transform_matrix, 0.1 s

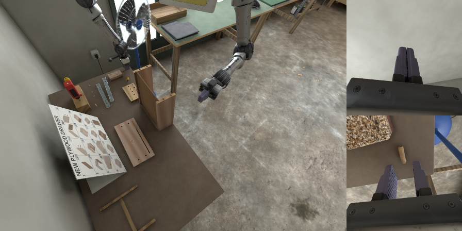R 132 -421 811, 0 0 -100, -68 -73 0, 30. L 517 198 1121, 90 -43 0, 43 90 0, 0. Base. Camera 1007 170 1700, -52 -10 -85, -27 96 5
right matrix: 0.730 -0.683 0.000 0.132 -0.683 -0.730 0.003 -0.421 -0.002 -0.002 -1.000 0.811; gripper: 0.030
left matrix: -0.004 0.426 0.905 0.517 -0.001 0.905 -0.426 0.198 -1.000 -0.002 -0.003 1.121; gripper: 0.000
base: 0.000 0.000 0.000

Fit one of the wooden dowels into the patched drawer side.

right matrix: 0.731 -0.683 0.000 0.132 -0.683 -0.731 0.002 -0.421 -0.001 -0.002 -1.000 0.796
left matrix: -0.004 0.426 0.905 0.516 -0.001 0.905 -0.426 0.198 -1.000 -0.002 -0.003 1.120; gripper: 0.005
